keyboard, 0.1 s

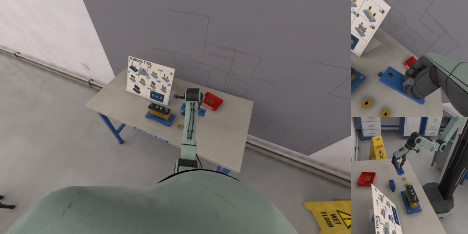R 119 719 602, 0 100 0, 42 0 91, 13, tips 19 39 148, 33 68 150, 8 73 150, -13 51 68. Base. Camera 1713, 0 81 59, 100 0 0

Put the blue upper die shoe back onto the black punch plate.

> a23 r5 w6 x12
